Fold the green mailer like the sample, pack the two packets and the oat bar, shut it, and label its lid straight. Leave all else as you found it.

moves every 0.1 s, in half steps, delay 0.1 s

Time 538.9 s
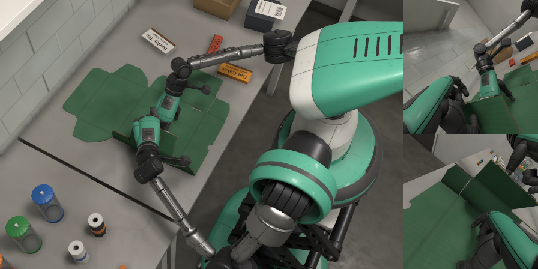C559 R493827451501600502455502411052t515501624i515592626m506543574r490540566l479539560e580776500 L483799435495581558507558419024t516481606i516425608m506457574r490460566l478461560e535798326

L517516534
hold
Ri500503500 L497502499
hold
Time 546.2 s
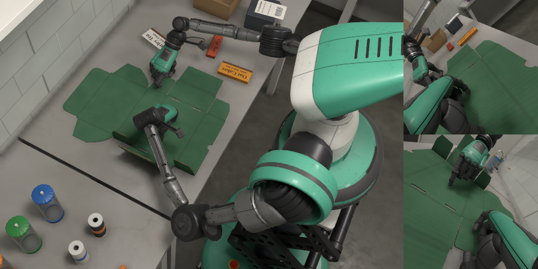C559 R487831502493599491446489416027t516517607i516574608m506544574r490540566l478539560e576771501 L493829450499600501455500411049t514498624i515410626m506457574r490460565l479461559e512788354

Rt500502500 Lt501494500i501505500m500500497r500500497l501500497
Rt501503499 Lt501499500i501501500m500500497r500500497
Lt501501500i501500500m500500497r500500497l500500498
R494510492t502504499 Lt501502500i501498500r500499498l500499499
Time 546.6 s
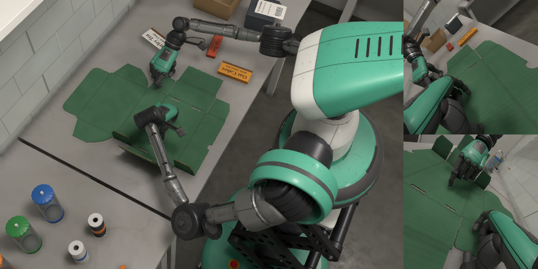C559 R487831502493599491446489416027t516517607i516574608m506544574r490540566l478539560e576771501 L493829450499600500455500411044t515494625i515412625m506456569r490460562l479461556e512788354

R495504494 Lt500503500i500498500r500499500
R495496494t502505499 Lm500500501r500499501l500500501
R494484492496500502500 Lm500500502r500500502l500501502
R492472488495500503500t503506498 Lt500504500i500498501m500500503r500500502l500501502
R490468485493500503500 Lr500500502l500500502
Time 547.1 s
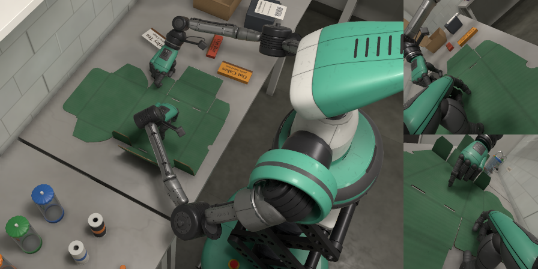C559 R487830502493599490447488416027t516517607i516574608m506544574r490540566l478539560e577771501 L493829450499600500455499411044t515493625i515412625m506456569r490459562l479460556e512788354

R489468481e504492509 Li500497500m500500502
R487472477495498503500t504507497
R485474474495498503500 Lr500500501
R484478468493500503500t504507497 Lm500500501
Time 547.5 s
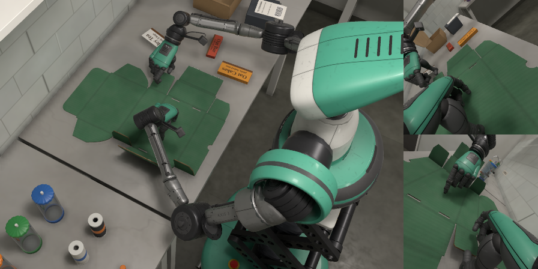C559 R486824501491599488447485417026t517518607i516574608m506544574r490540566l478539560e578770503 L493829450499600500455500411047t514496625i515411625m506457572r490459564l478460558e512788354

R484482468492500502500 Ll500500501
R489490477t504505498
R497504495 Lt501501500
R511526523496500500500t504500500
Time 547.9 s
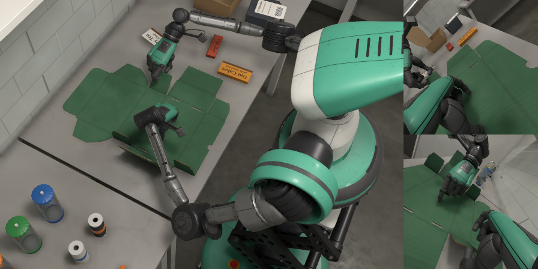C559 R485818497489598485447481417021t518523604i516574608m506544574r490540566l478539560e578769504 L493829450499600500455499411047t514496625i515411625m506457573r490459564l478460558e512788354

R521546543t503499501
R516560541496500502500t498497502
R506560522t496496502
R497548499t496497502
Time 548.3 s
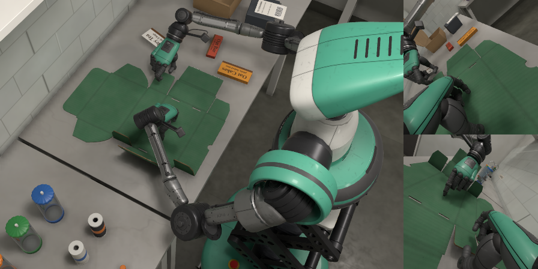C559 R488824503489598483448479417021t521523605i516574608m506544574r490540566l478539560e578770503 L493829450498600500455499411047t514495625i515410625m506457573r490459564l478460559e512788354

R489526487t497498501
R484510477
R483500475
R485484478496500502500
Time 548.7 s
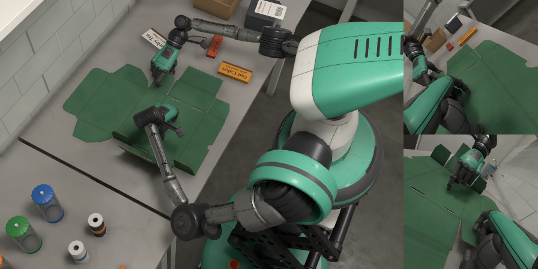C559 R486831500489598482448479417024t516520606i516574608m506544574r490540566l478539560e576772500 L493829450499600500455499411047t515496625i515410625m506457573r490459564l478460559e512788354

R488468484493500503500
R489462487488502508500
R488466484485504510500e516504510
R480466472483516511500e529514510
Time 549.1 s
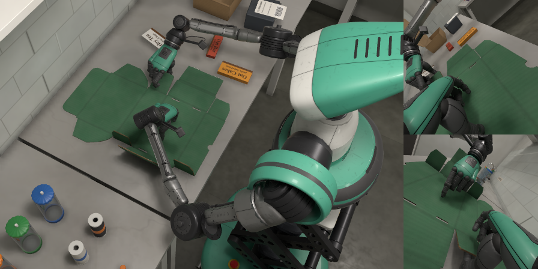C559 R485825496486597479448474418025t516519606i516574608m506544574r490540566l478539560e577773501 L493829450499600500455499411047t515496625i515410625m506457573r490459564l478460559e512788354

R468466458485526510500e537520509
R463468447487530511500
R462480440490524507500
R462502434495514503500
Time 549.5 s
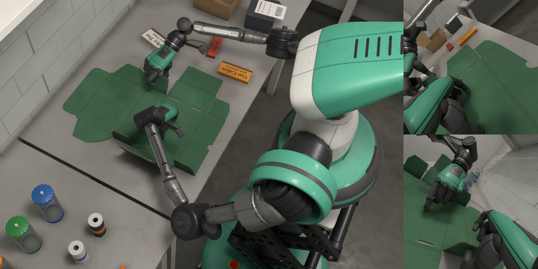C559 R479818488475593472440463430025t516519607i516574608m506544574r490540566l478539560e583776502 L493829450499600500455499411047t515496625i515411625m506457573r490459564l478460559e512788354

R461528432503506496500
R463552438511502490500
R470556452512500488500
R483540475509500491500
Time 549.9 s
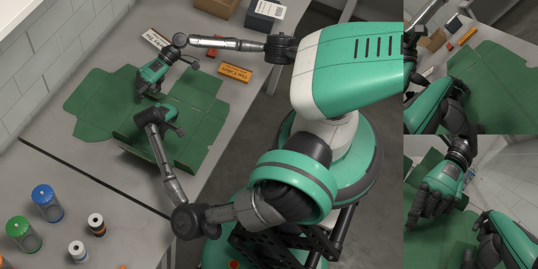C559 R472822475475593475435464433025t516519606i516574608m506544574r490540566l478539560e580779498 L493829450499600500455499411047t515496625i515410625m506457573r490459564l478460559e512788354

R495508498505500496500
R507462519506500495500
R512430534507500492500e510462539
R517416545511500490500
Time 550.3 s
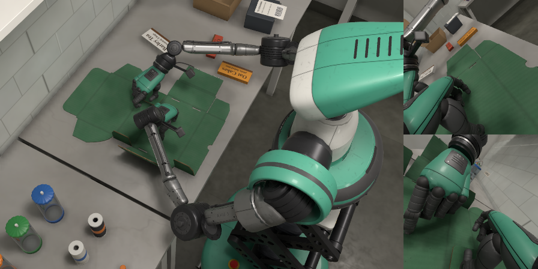C559 R471824473480596479433471432025t516519606i516574608m506544574r490540566l478539560e578778497 L493829450499600500455499411047t515496625i515410625m506457573r490459564l478460559e512788354

R530430548509498491500
R558462543505494493500
R587492538500490496500
R602510533499488498500
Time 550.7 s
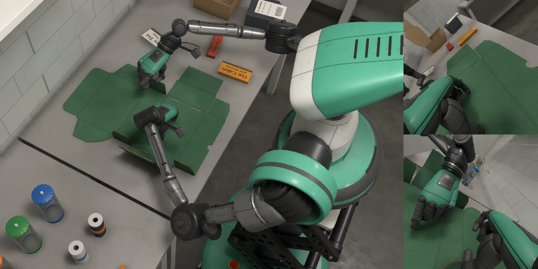C559 R478810482485598485433479429025t516519606i516574608m506544574r490540566l478539560e583770506 L493829450499600500455499411047t515496625i515410625m506457573r490459564l478460559e512788354

R604510532499488498500
R603512530499488498500
R602512526499488498500
R601518516499488498500e588478522
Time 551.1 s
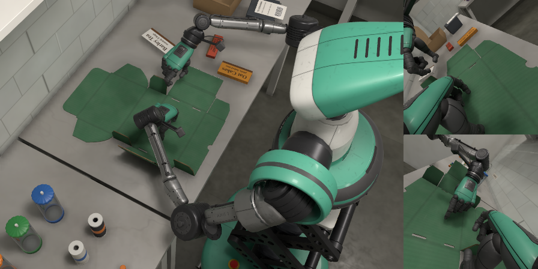C559 R500811488486598485438480424025t516519606i516574608m506544574r490540566l478539560e601771513 L493829450499600500455499411047t515496625i515410625m506457573r490459564l478460559e512788354

R598524500501490497500
R596532483504492494500
R594538470505492493500
R590540465505492493500
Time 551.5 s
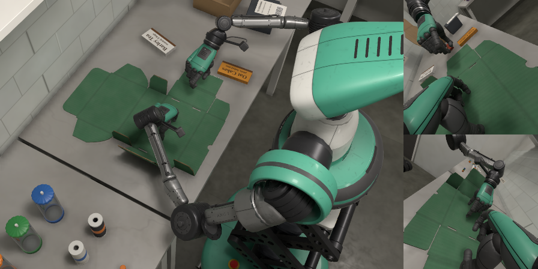C559 R520815488488598486443482420025t516519606i516574608m506544574r490540566l478539560e619766516 L493829450499600500455499411047t515496625i515410625m506457573r490459564l478460559e512788354

R580546468506492495500
R559562476505494496500
R537572484
R515562495
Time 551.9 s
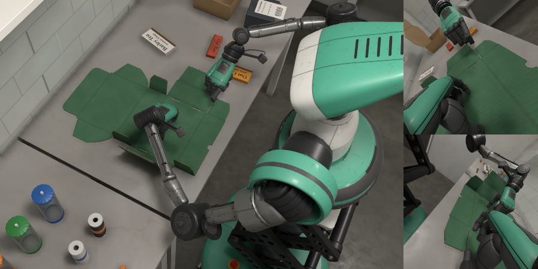C559 R536824482492599490446487416025t516519606i516574608m506544574r490540566l478539560e630761517 L493829450499600500455499411047t514496625i515410625m506457573r490459564l478460559e512788354

R500540496
R491520491
R487510482
R484510477
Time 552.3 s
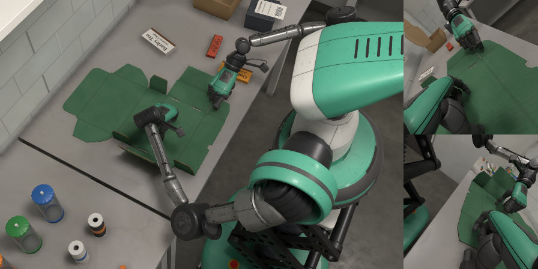C559 R538832480493599491447488416025t516519606i516574608m506544574r490540566l478539560e630764515 L493829450498600500455499411047t514496625i515410625m506457573r490459564l478460559e512788354

R485510478
R489510487
hold
hold
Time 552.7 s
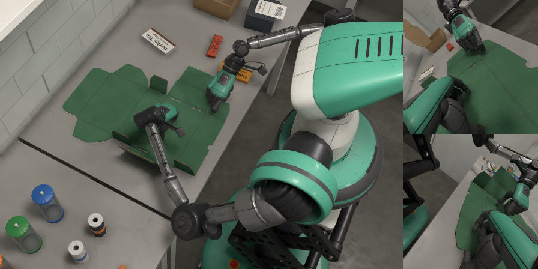C559 R537832477493599491446489416026t516518607i516574608m506544574r490540566l478539560e629765515 L493829450498600500455499411047t514496625i515411625m506457573r490459564l478460559e512788354

R494504492t500502500
R495496494t500503500
R494484492496500500500
R494472492494500501500t501504499
R492466488495500503500t501505498
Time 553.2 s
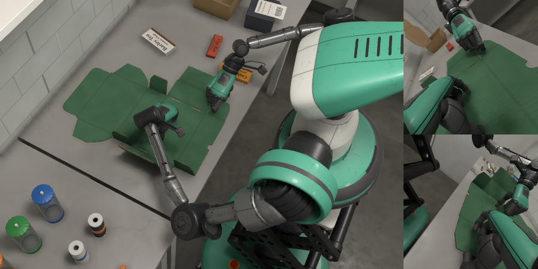C559 R537831477493599490447488416028t516516608i516574608m506544574r490540566l478539560e629765515 L493829450499600500455499411047t515496625i515411625m506457573r490459564l478460559e512788354

R489466486495500503500t502506497
R487468482495500503500t502507497e495490504
R487470477492500502500t502507497
R486474476495500503500t501506497
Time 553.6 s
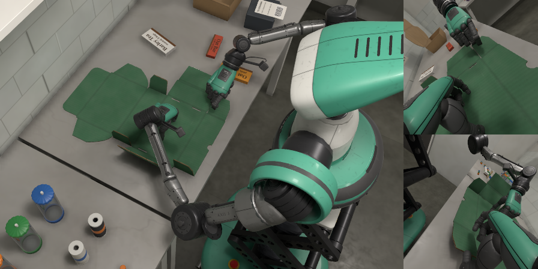C559 R536824475491599487447485417026t517518607i516574608m506544574r490540566l478539560e630762516 L493829450498600500455499411048t514497625i514412625m506457573r490459564l478460559e512788354

R487476477495500503500
R490484485
R495494498496500500500
R507512523496500500500t500501500
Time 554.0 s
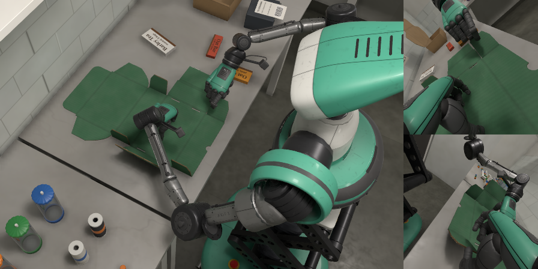C559 R534819472489598485447482417021t518523604i516574608m506544574r490540566l478539560e629761517 L493829450498600500455500411048t514498625i514412625m506457573r490459564l478460559e512788354

R520532546496500502500t500499501
R519550544496500502500t499497502
R510560526t499496502
R497550504
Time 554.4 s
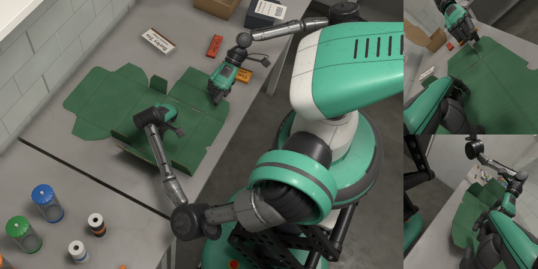C559 R537824478489598483447480417022t517522605i516574608m506544574r490540566l478539560e632760516 L493829450498600500455499411048t514497625i514411625m506457573r490459564l478460559e512788354

R491532491
R485512478
R483502475
R484484477496500502500
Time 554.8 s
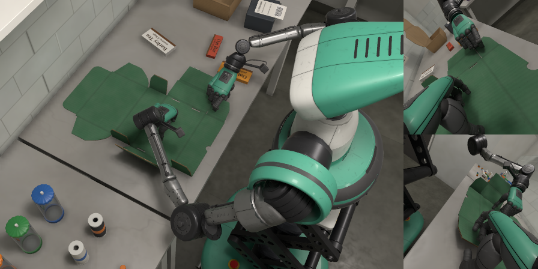C559 R537831477489598482448479417025t517519606i516574608m506544574r490540566l478539560e631765515 L493829450498600500455499411048t514497625i514412625m506457573r490459564l478460559e512788354

R488470484493500503500
R489462487488500508500
R489462483485500510500
R483462468483500511500
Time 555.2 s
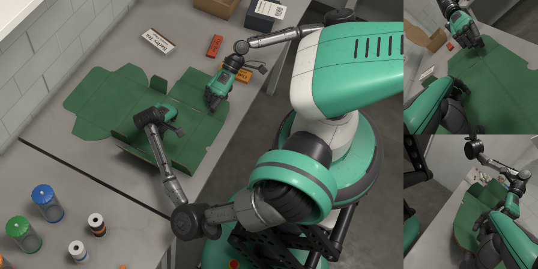C559 R534826472486597479448474418025t517519606i516574608m506544574r490540566l478539560e630765515 L493829450498600500455500411048t514497625i514412625m506457573r490459564l478460559e512788354

R473462453483500511500
R467468441486500509500e479518497
R464480435489500505500
R463500433496500502500
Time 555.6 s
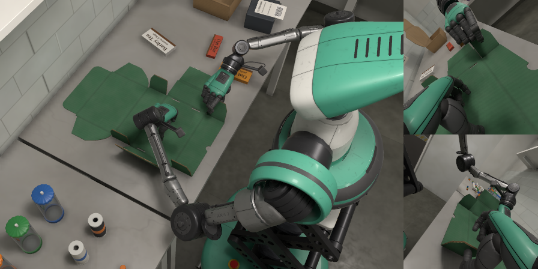C559 R530818463479593468451462422025t517519606i516574608m506544574r490540566l478539560e629767514 L493829450498600500455500411048t514497625i514412625m506457573r490459564l478460559e512788354

R463522433504500498500
R468544442510500493500t499501500
R474556455514500491500
R483540475510500493500
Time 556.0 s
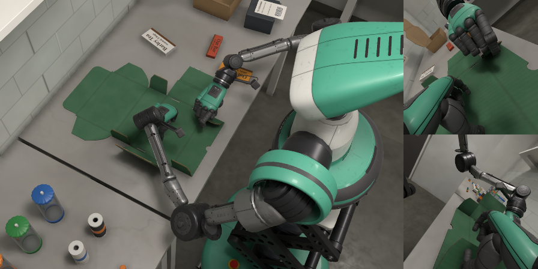C559 R523821450480593469450464421025t516519606i516574608m506544574r490540566l478539560e620774512 L493829450498600500455500411048t514497625i514412625m506457573r490459564l478460559e512788354

R493512495507500497500
R505468515507500497500t501500500
R512434530508500494500
R516418543512500492500
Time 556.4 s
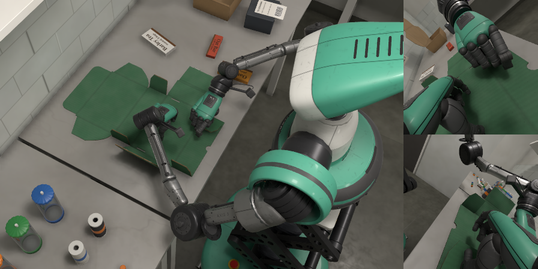C559 R522822448484596476449472419024t516520606i516574608m506544574r490540566l478539560e617773513 L493829450498600500455499411048t514497625i514412625m506457573r490459564l478460559e512788354

R524424546512500492500
R547454528506496495500
R563486507501492497500
R549504496497492499500
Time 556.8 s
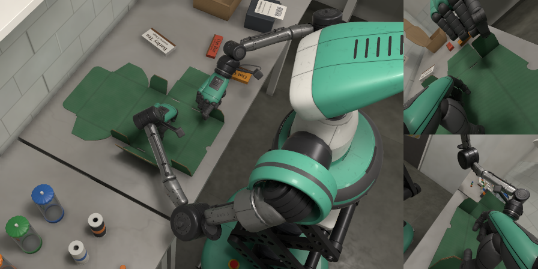C559 R528810455488598482448479417024t516520606i516574608m506544574r490540566l478539560e621766516 L493829450499600500455499411048t514497625i514412625m506457573r490459564l478460559e512788354

hold
hold
hold
hold
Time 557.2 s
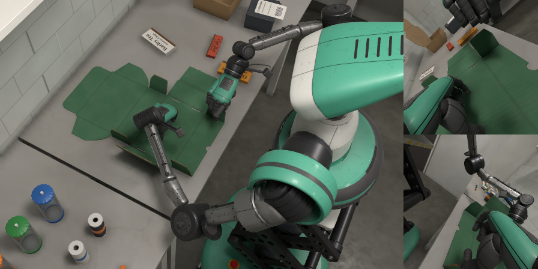C559 R535810454489598481451478415024t516520606i516574608m506544574r490540566l478539560e626763517 L493829450498600500455500411048t514497625i514412625m506457573r490459564l478460559e512788354

R518518500500496500500
R536536496498494501500
R532560498
R512568501
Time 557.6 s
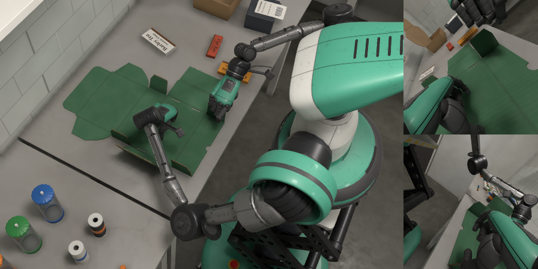C559 R538813454489597481453478414024t516520606i516574608m506544574r490540566l478539560e629762517 L493829450498600500455499411048t514497625i514412625m506457573r490459564l478460559e512788354

R483542511e485518496
R466502517
R457472521
R459466522
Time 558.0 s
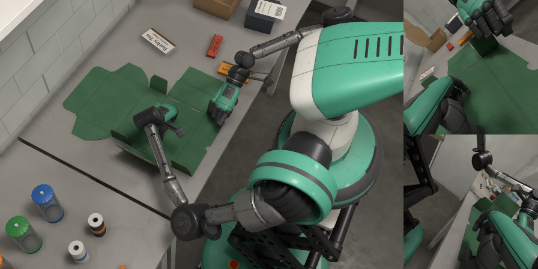C559 R537821455489597480454477414024t517520606i516574608m506544574r490540566l478539560e627764516 L493829450498600500455500411048t514497625i514412625m506457573r490459564l478460559e512788354

R456466524
R450470524t497499500
R445476524t495499500
R443484525t494499500
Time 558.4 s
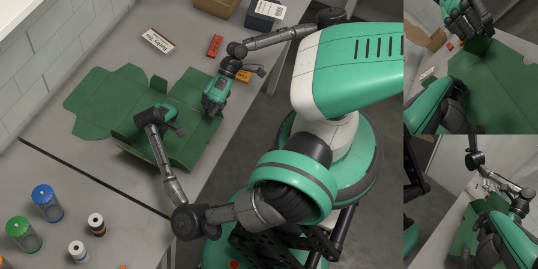C559 R530814458489597480453477414024t521520606i516574608m506544574r490540566l478539560e622766516 L493829450498600500455499411048t514497625i514412625m506457573r490459564l478460559e512788354

R441494524t493499500
R440502522t492498500
R442512523
R445518524t495497501
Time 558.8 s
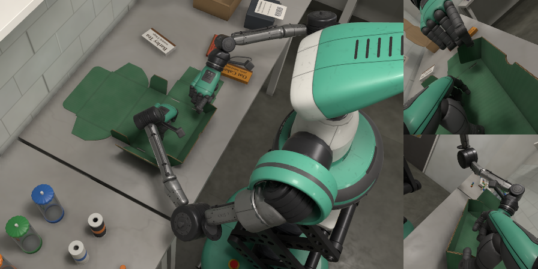C559 R520811462489597480453477414023t518521606i516574608m506544574r490540566l478539560e614769515 L493829450498600500455499411048t514497625i514412625m506457573r490459564l478460559e512788354

R448526525
R458526523
R496506511t499498500
R537484498t499498500
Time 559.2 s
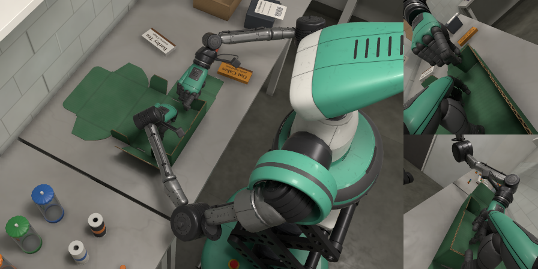C559 R510813466489597480454477414024t515520606i516574608m506544574r490540566l478539560e606772513 L493829450498600500455499411048t514497625i514411625m506457573r490459564l478460559e512788354

R559466485t501498500
R558458481t501499500e550464520
R531458490t501500500
R500464509499500498500t502501500
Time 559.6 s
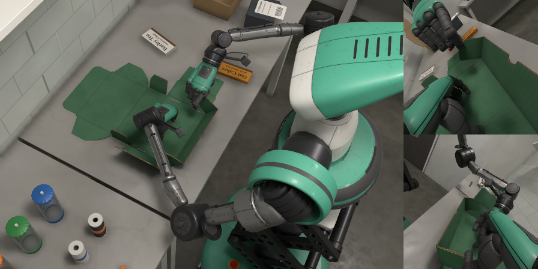C559 R520808463489597481454477414026t514518606i516574608m506544574r490540566l478539560e614768516 L493829450498600500455499411048t514497625i514412625m506457573r490459564l478460559e512788354

R489486545501502497500
R492510579503504496500
R497524599505506496500
R498526601505508496500
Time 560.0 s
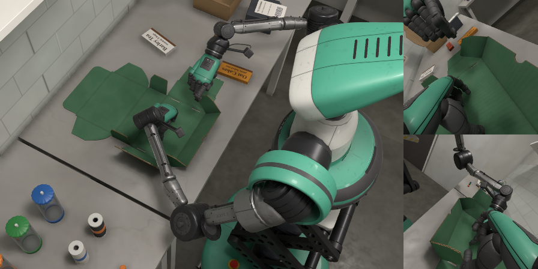C559 R520804470489598482452479415025t516519606i516574608m506544574r490540566l478539560e615765517 L493829450498600500455499411048t514497625i514411625m506457573r490459564l478460559e512788354

R500530600505508497500
R502534597505506497500
R505542593505502497500
R509548591505500496500
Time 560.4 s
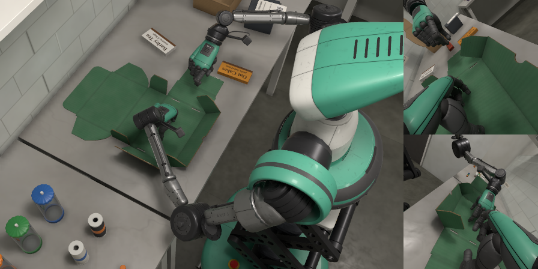C559 R520809490490598485448483417025t516519606i516574608m506544574r490540566l478539560e617764517 L493829450498600500455499411048t514497625i514412625m506457573r490459564l478460559e512788354

R510554586505500496500
R511558579505500497500
R509570560505500497500e488510494
R504578540
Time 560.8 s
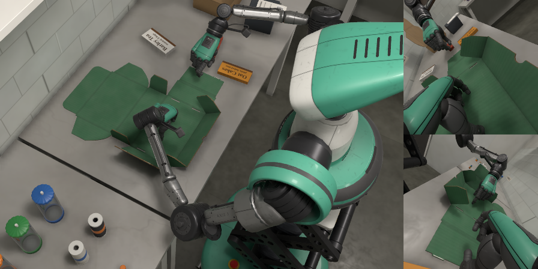C559 R523819507492599488447486416025t516519606i516574608m506544574r490540566l478539560e616766517 L493829450498600500455500411048t514497625i514412625m506457573r490459564l478460559e512788354

R500566518
R497546504
R492522493
R488510484t501500500
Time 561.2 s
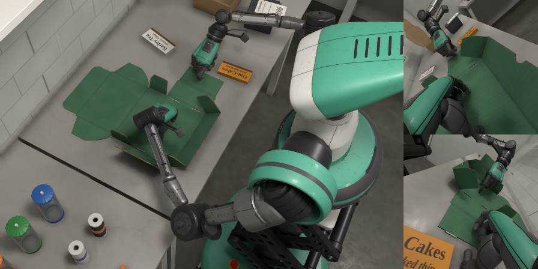C559 R524832512493599489447487416025t516519606i516574608m506544574r490540566l478539560e613769515 L493829450498600500455500411048t514497625i514412625m506457573r490459564l478460559e512788354

R486510476
R486510476
R489510483
hold
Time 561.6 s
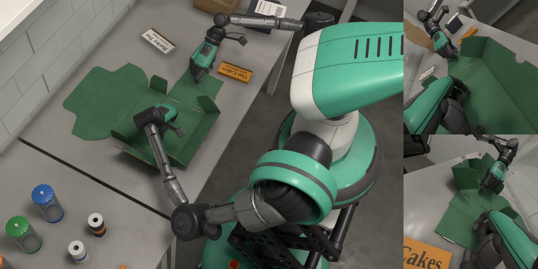C559 R522832509493599491447488416025t517519606i516574608m506544574r490540566l478539560e613770515 L493829450498600500455500411048t514497625i514412625m506457573r490459564l478460559e512788354

hold
Rt501501500
hold
R497506495t501502500
R497500493
R497490493
R494478492495500503500
